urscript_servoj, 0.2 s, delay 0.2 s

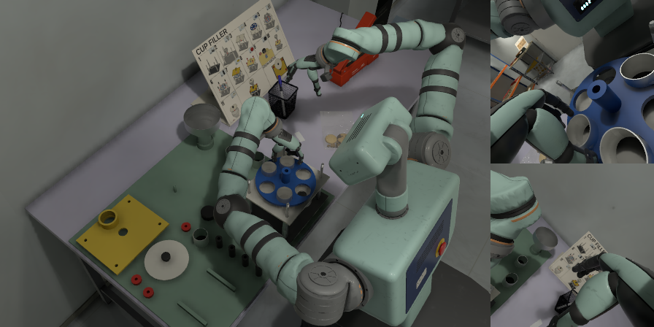R joints 151 93 -104 123 -111 90 -147, 475 -240 1096, 0 0 -100, 100 0 0, 81, tips 13 -10 103, 18 89 104, 3 90 105. L joints 94 10 -48 69 147 -123 -27, 432 -119 916, 1 1 -100, 86 50 1, 40, tips 13 -3 104, 13 -74 105, 5 -37 61. Torso joints 148. Base. Camera -29 643 1993, 40 -49 -78, -78 -62 -1
servoj([2.6303, 1.6164, -1.8203, 2.1439, -1.9427, 1.5718, -2.5658]) # right
rq_move(0) # right
set_thumb([0.013, -0.010, 0.103]) # right
set_index([0.018, 0.089, 0.104]) # right
set_middle([0.003, 0.090, 0.105]) # right
servoj([1.6445, 0.1799, -0.8401, 1.2038, 2.5637, -2.1537, -0.4791]) # left
rq_move(130) # left
set_thumb([0.013, -0.003, 0.104]) # left
set_index([0.013, -0.074, 0.105]) # left
set_middle([0.005, -0.037, 0.061]) # left
set_torso([0.148])
set_base([0.000, 0.000, 0.0000])

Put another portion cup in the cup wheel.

servoj([1.6894, 0.2039, -0.8379, 1.2047, 2.6238, -2.1713, -0.4521]) # left
rq_move(131) # left
set_index([0.013, -0.075, 0.105]) # left
set_middle([0.005, -0.037, 0.062]) # left
set_base([0.000, 0.000, -0.0001])
